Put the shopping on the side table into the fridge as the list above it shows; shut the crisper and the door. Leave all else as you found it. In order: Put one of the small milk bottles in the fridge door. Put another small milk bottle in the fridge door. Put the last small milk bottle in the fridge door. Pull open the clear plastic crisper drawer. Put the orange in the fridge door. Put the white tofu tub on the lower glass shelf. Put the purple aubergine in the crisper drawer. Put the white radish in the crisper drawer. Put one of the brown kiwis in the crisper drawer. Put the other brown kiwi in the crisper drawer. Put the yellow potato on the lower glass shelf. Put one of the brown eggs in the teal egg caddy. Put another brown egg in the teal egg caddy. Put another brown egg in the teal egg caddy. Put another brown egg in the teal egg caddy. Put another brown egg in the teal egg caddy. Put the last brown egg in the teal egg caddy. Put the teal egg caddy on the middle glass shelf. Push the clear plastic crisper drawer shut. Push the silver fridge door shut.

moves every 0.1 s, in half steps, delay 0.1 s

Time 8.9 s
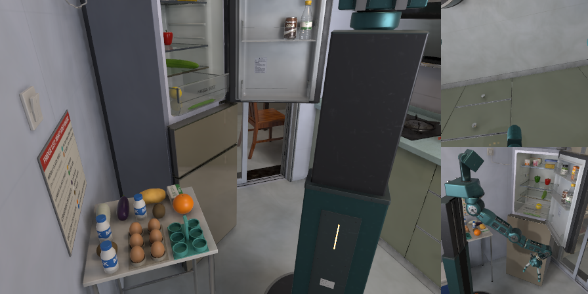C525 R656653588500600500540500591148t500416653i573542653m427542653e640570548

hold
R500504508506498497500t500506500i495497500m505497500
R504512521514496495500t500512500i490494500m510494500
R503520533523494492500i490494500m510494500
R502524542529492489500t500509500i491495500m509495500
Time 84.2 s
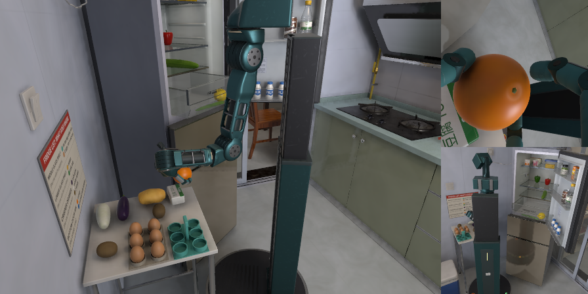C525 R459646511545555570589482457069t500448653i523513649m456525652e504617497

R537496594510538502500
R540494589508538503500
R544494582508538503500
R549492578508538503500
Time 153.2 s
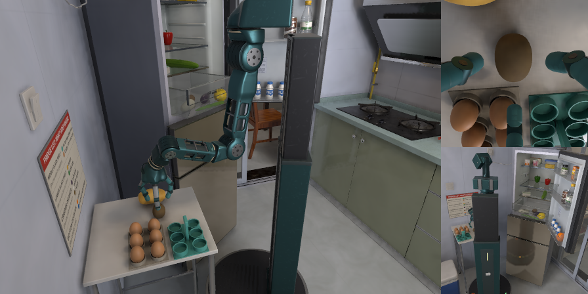C525 R436660472500600500595500470070t500457652i538522653m462522652e507618500

R500548500500498500500
R500540500t500502500i497499500m502499500
R500532500t500504500i496497500m504498500
R500524500t500504500
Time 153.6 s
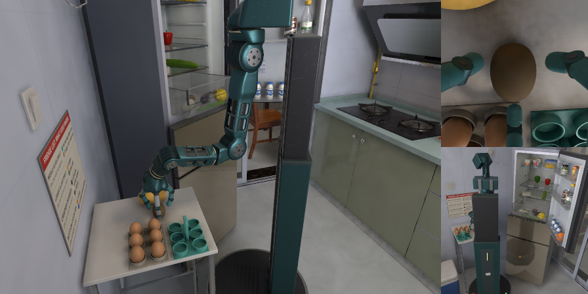C525 R436670472501600500596500471069t500458652i537521653m463521652e508618501

R500512500t500504500i495497500m504498500
Rt500504500i495497500m504498500
Rt500504500m504498500
Rt500504500i495497500m504498500
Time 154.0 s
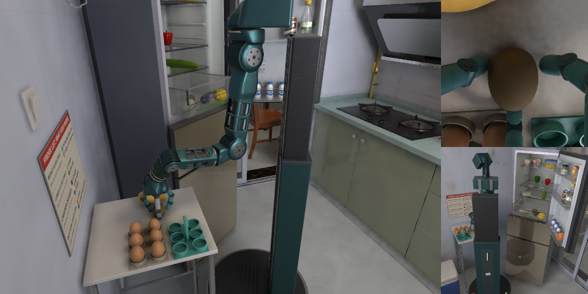C525 R436672472500600500596500471057t500463652i531518653m467519652e509618501

Rt500504500i495497500m504498500
Rt500499500m499500500
Rt500504499i494497498m506497498
Rt500510497i489493495m512493496
Rt500515496i484491493m518490494
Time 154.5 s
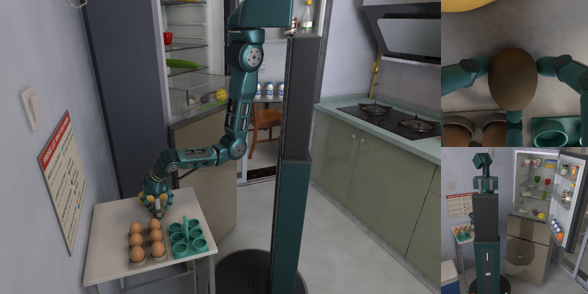C525 R436672472500600500596500471052t500464652i528516653m469518652e509618501

hold
R499498501m515491494
R494486508501504501500t500513496
R488472514501508501500m515491495
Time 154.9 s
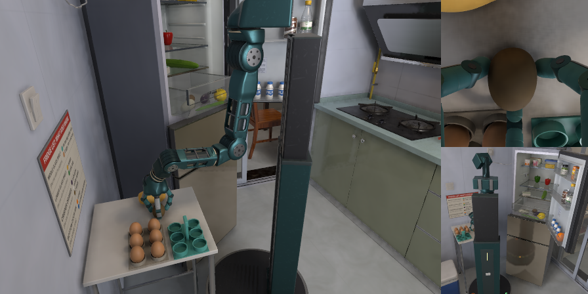C525 R436672472500600500596500470049t500466652i527515652m471517652e509618501

R484458524501510501500
R478448535503514503500
R475436549506520503500
R474424560506524503500
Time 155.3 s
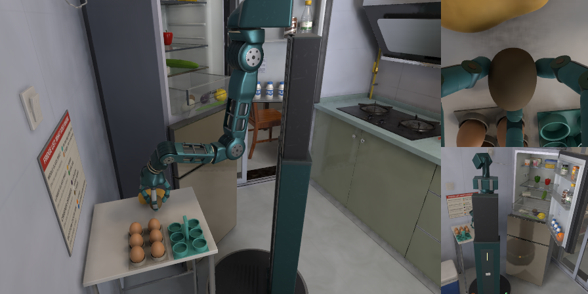C525 R432664477499600501593502463049t500466652i527515652m471517652e507618501

R475420570505526506500i486492495m514490495
R480422574505528506500m514490495
R481422576504528507500m514490495
R484424576504528507500m514490494
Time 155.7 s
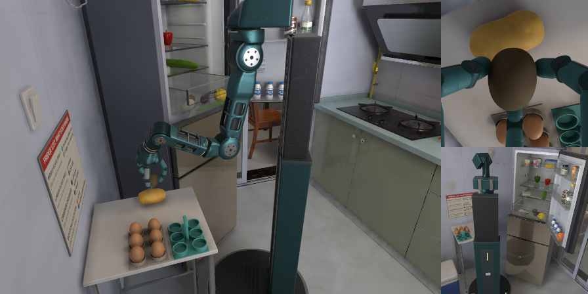C525 R426645494495600506583507444049t500466652i526515652m471517652e500616501

R488424577504530510500i487491495m514490494
R491424578503530511500i487491495m514490494
R494424578504530513500i487491495m514490495
R496424581504530513500i487491495m514490495
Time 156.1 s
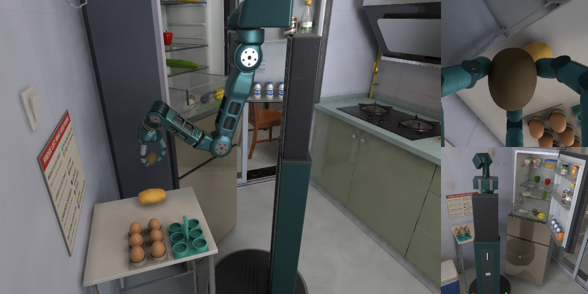C525 R424631509490599508570513429049t500466652i527515652m471517652e494615503

R501424579504528513500i487491495m514490495
R502424578504528516500i487491495m514489495
R505424578505528517500i487491495m514489494
R511424578505526517500i487491495m514489494
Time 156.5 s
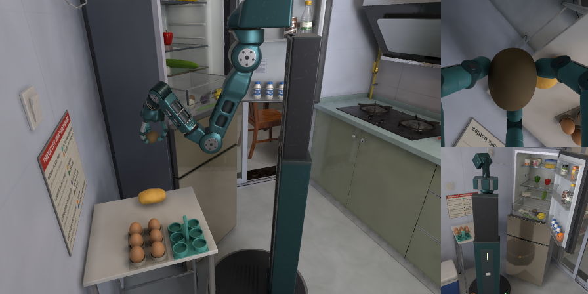C525 R424612528480597514548523415049t500466652i527515652m471517652e484611507

R515426577505526517500i487491495m514489494
R518426577508526517500i487491495m514489494
R520426577509524516500i487491495m513489494
R523428577509522516500i487491495m513489494
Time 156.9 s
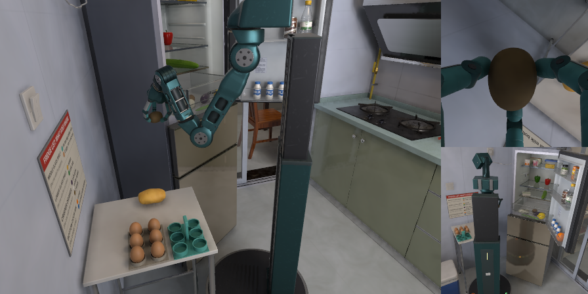C525 R426598544472593522530530409049t500466652i527515652m471517652e478608512

R528430576511522514500i487491495m513489494
R532430577511522512500i487491495m513489495
R536432579511522509500i487491495m513489495
R540438578511522506500i487491495m513488495
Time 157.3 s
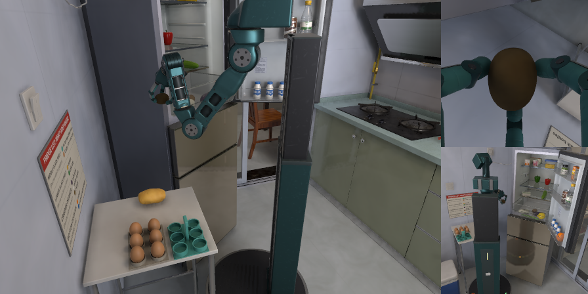C525 R433580563467587535509540409049t500466652i527515652m471517652e468600524

R546442578511520503500i488491495m513488494
R550446579511520500500i488491495m513488494
R554454581509520497500i488491495m513488494
R559464582507518496500i488491495m513488494
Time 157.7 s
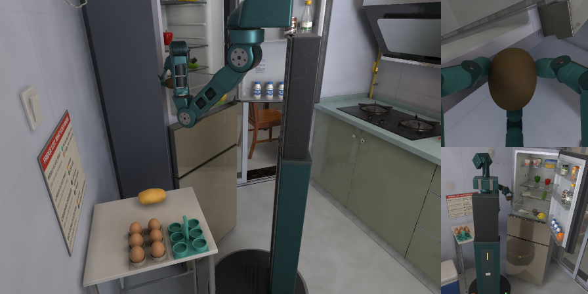C525 R443568581471584547494547412049t500466652i527515652m471517652e465592537

R557478587504516493500i488490495m513488494
R553492593502512493500i488490495m513488494
R540502600499508493500i488490495m513488494
R527512604495504494500i488490495m513488494
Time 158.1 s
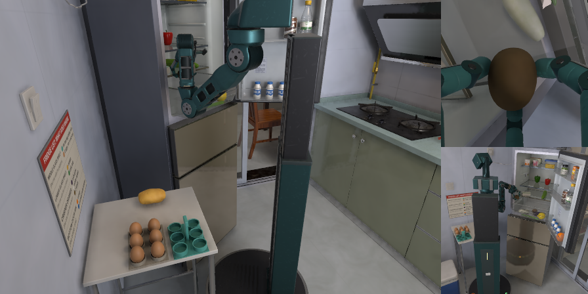C525 R454564598480584550487549414049t500466652i527515652m471517652e469590548

R517522605490500501500t500513495i488490495m513488494
R510532604487498507500i488490495m513488494
R506540602481498512500i488490495m513487494
R507548598478500518500i488490495m513487494
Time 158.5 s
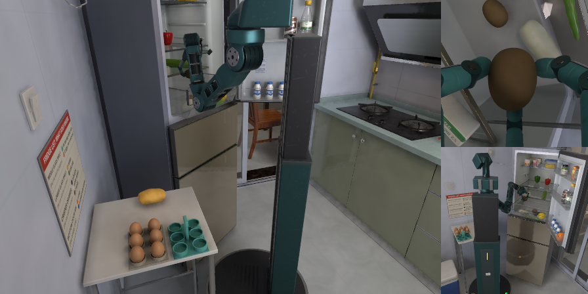C525 R459569620481588544487542410049t500466652i527515652m471517652e480588561

R509554591475504523500t500513496i488490495m513487494
R510558581475508526500i488490495m513487494
R509558571475512526500i488490495m513487494
R511556564474516525500i488490495m512487494
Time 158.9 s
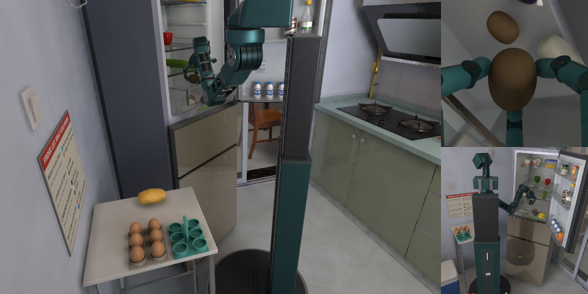C525 R461580640468591528479522405048t500466652i527515652m471517652e491584571

R511552561475518523500i489490495m512487494
R511552561478522523500i489490496m512487495
R505546561482526522500i489490496m512487495
R498538559488528519500i489490496m512487495
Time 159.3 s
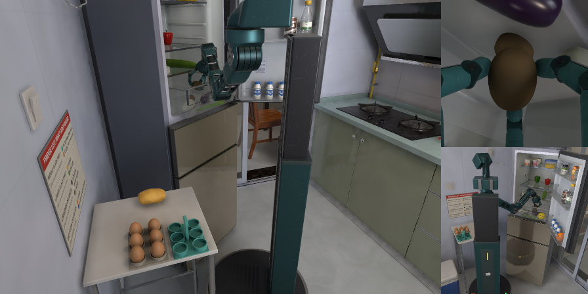C525 R463592654455588516465499407048t500466652i527515652m471517652e498580577

R490530559494530520500i488490495m512487494
R484526559498530516500i488490495m512487494
R483528560503528509500t500514496i489490495m512487494
R481532559506526503500i489490495m512487494
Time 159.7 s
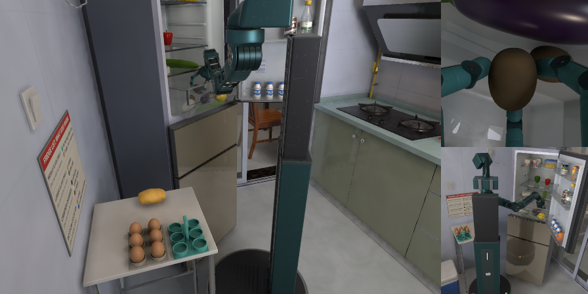C525 R463599667447583521446487417049t500466652i527515652m471517652e499573581

R480532546504518499500i489490495m512487494
R481528532504508496500i489490495m512487494
R481522518504504496500i489490495m512487494
R483516508i489490495m512487494
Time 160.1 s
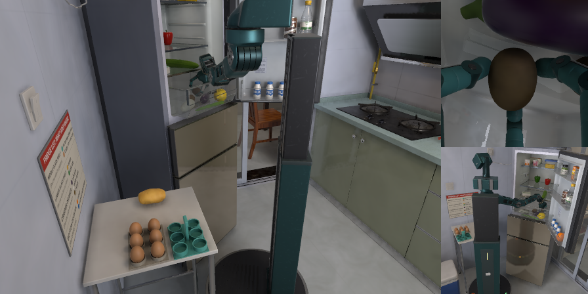C525 R460606678450582529436488424048t500466652i527515652m471517652e496564585

R487508504501500499500i489490495m512487494
R491504503i489490495m512487494
R496502501i489490495m512487494
Ri489490495m512487494
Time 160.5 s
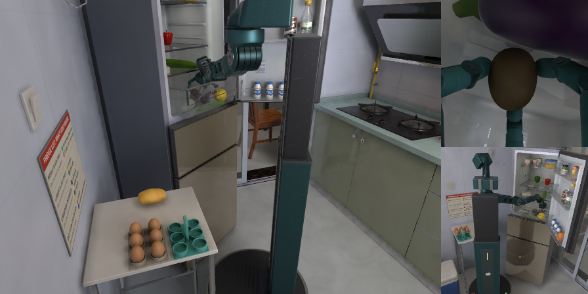C525 R457608679452582530436490424048t500466652i527515652m471517652e494559586

Ri489490495m512487494
Ri489490495m512487494
Rt500510497i492493497m510491496
R500500500t500504499i497497499m503497499
Rt500499500i501500500m499500500
R500500500t500499500i501501500
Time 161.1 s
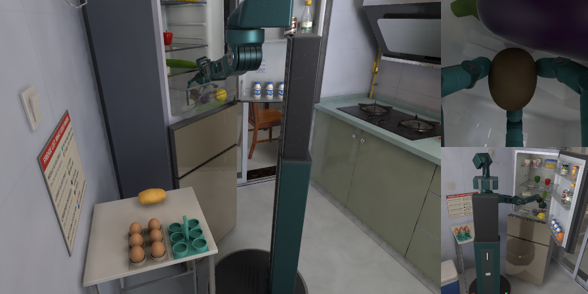C525 R457609679452582530436490424049t500466652i527516652m471517652e494559586

Rt500498500i501501500m499501500
Rt500498500i502501500m498501500
R501498499t500495500i506504500m495503500
R509490495t500494500i507504500
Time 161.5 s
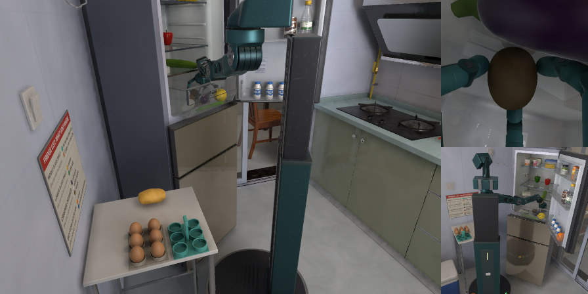C525 R457609679452582530436490424055t500462652i530517652m469518652e494559586

R517482489t500497500
R520470478496502504500
R521464464491500508500
R519466444488492508500
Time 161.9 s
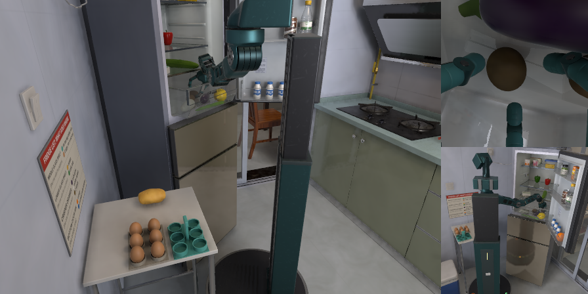C525 R460604676450582529435487425066t500458652i536521652m465520652e496565584

R512472428484482507500
R506478425484474504500
R501482431489468500500
R496480438494462500500
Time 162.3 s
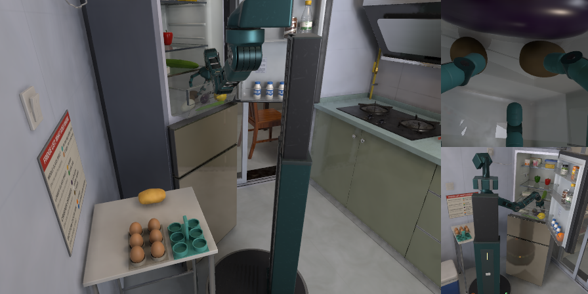C525 R462598659444582512449477417066t500459652i536521652m465520652e501575580

R493474446501460501500
R489468450506462503500
R482460449510464505500
R478448441514468509500
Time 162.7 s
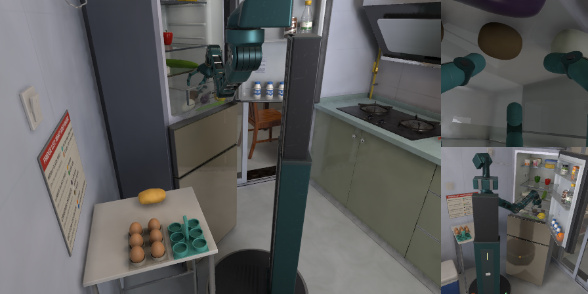C525 R460592649442581500472480406066t500459652i536521652m465520652e502578579

R474438431514472517500
R474432426509478524500
R477432420503486527500
R483438415496490531500
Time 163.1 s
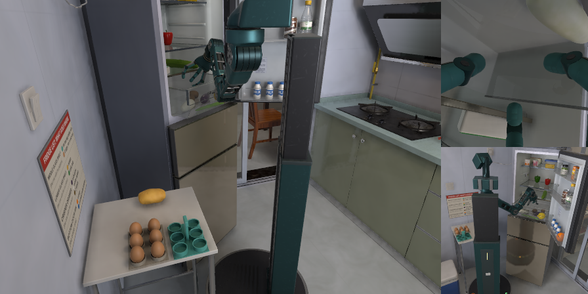C525 R455578634432573496492487401066t500459652i536521652m465520652e503582576

R487444410491492534500
R491450406486490532500
R494456404484488529500
R497462401482484528500
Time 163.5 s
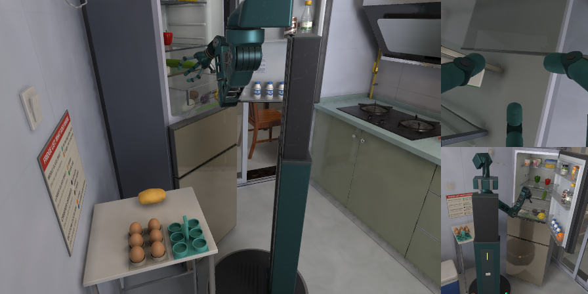C525 R452566613418556487502480402066t500459652i536521652m465520652e506588573

R496464399481480526500
R496468399481476524500
R493472399482472519500t500497500i503502500m497502500
R489476401485468517500t500491500i507504500m492505500
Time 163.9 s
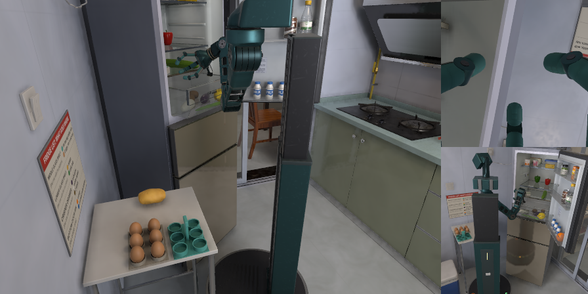C525 R451558591413538468521471407066t500459652i536521652m465520652e509592569

R483480403485466514500t500486500i512507500m487507500
R476484410487466510500t500483500i515509500m485509500
R468488414490464507500t500482500i516509500m484509500
R460496417491462505500t500482500i516509500m484509500
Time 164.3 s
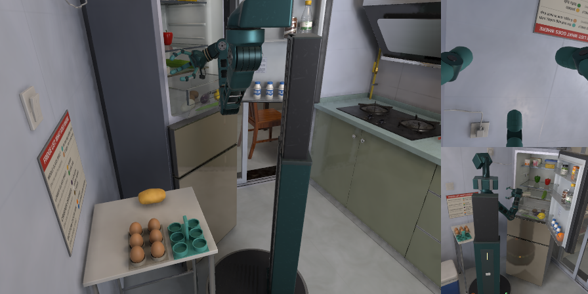C525 R447554570421527445545466418097t500443652i549528653m451528652e507595566

R453504418493462501500t500483500i516509499m483510500
R447520418494464497500t500486500i513507500m487508500
R443536422496464493500
R443554428499466490500
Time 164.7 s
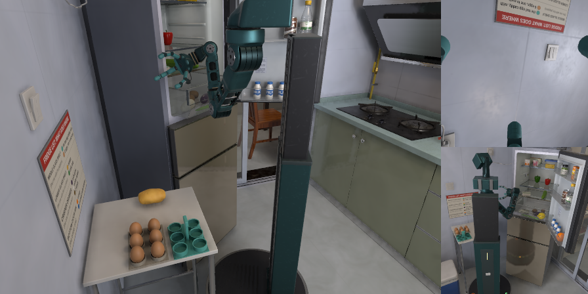C525 R437557551440524424566462435139t500422652i567539653m432539652e496596561

R445566433503470489500
R451574439506476486500
R455578444509478486500
R458584446510480485500
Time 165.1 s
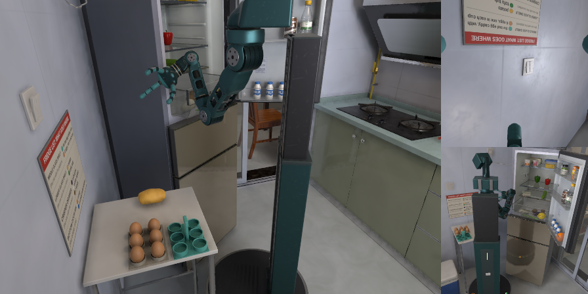C525 R426572536460531413575457450143t500420652i569540653m431540652e487600550

R463588449513482482500
R467590454513482479500
R470592457510484479500
R474596458509486478500
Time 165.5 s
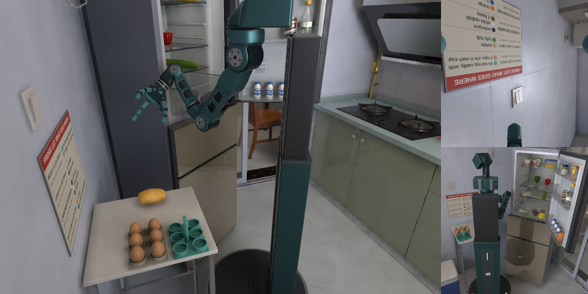C525 R419591526479542412576450458143t500420652i569540653m431540652e482603540

R478600463509488475500
R481600468509488472500
R485604473508490471500
R487604477505492470500
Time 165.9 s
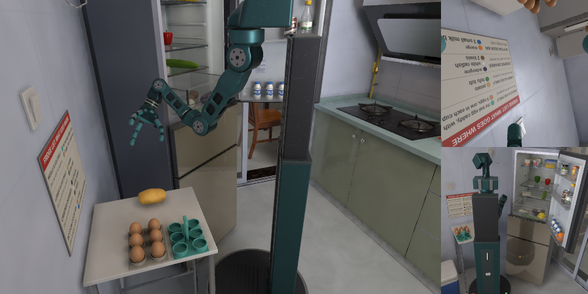C525 R415617517499550413567436462143t500420652i569540653m431540652e479605531

R491606479505494470500
R496606482508496471500
R499606484511498471500
R502606484512500472500
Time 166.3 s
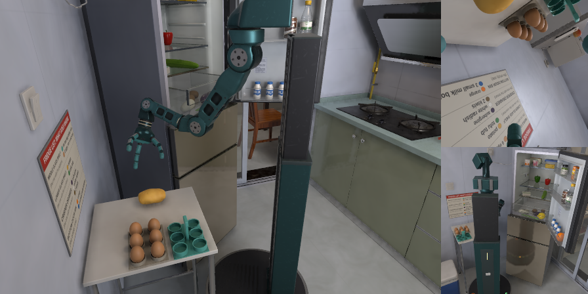C525 R414637513513552415554425463143t500420652i569540653m431540652e476604529

R506606483515500475500
R509598486516498479500
R512588489516498482500
R513572490516498488500
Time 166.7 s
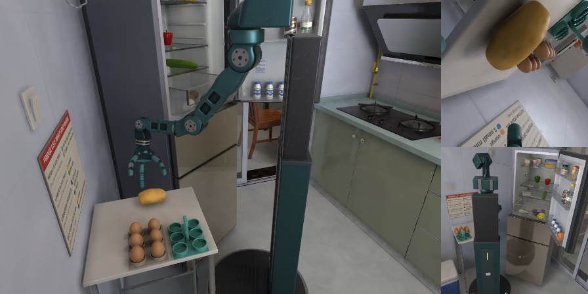C525 R416659510524556421541420456143t500420652i569540653m431540652e471601526

R512554492514498492500
R506528495
R500508500
hold
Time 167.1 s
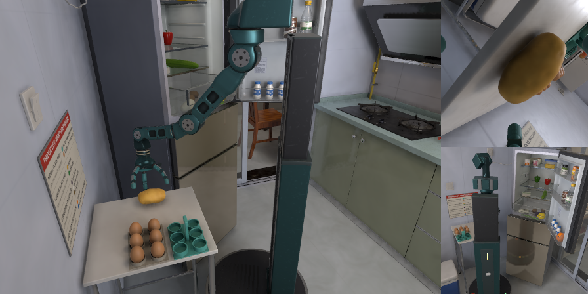C525 R418669509528561426537422450143t500420652i569540653m431540652e468599524

hold
R505516485501500499500
R512532469
R512534466
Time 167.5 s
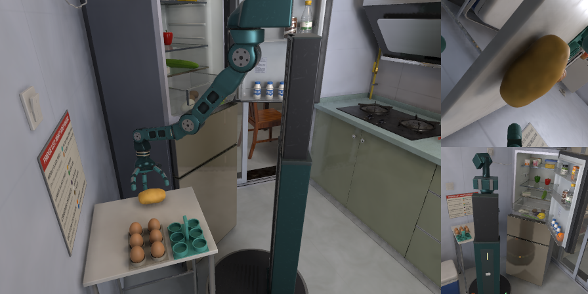C525 R419672506529561426537422450143t500420652i569540653m431540652e468600523

R511528473
R508524479
R508518485
R503508492
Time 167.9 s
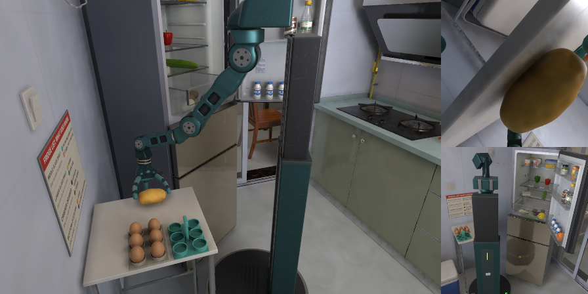C525 R421678501529561426537422450143t500420652i569540653m431540652e469601521

hold
hold
Rt500504500i498499500m503498500
Rt500509500i494496500m508496500
Rt500512500i491495500m511494500
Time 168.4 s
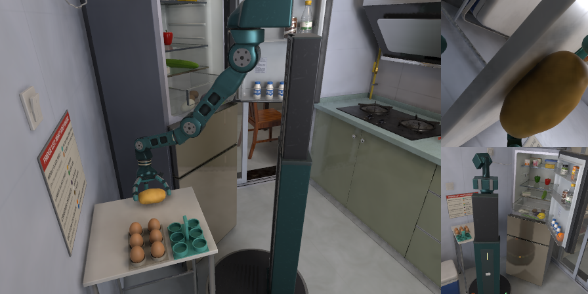C525 R421678501529561426537422450140t500422653i568539653m432539652e469601520

Rt500510500i491495500m510494500
Rt500506500i491495499m499501500
Rt500504500i502501500
Rt500504500
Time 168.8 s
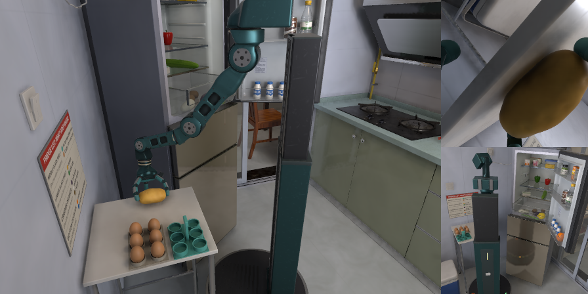C525 R421678501529561426537422450123t500434653i561535652m437537652e469601520

Rt500502500i498499500m502499500
Rt500497501i490494501m508495502
Rt500502501i483490501m515491502
Rt500509501i478487501m521488502
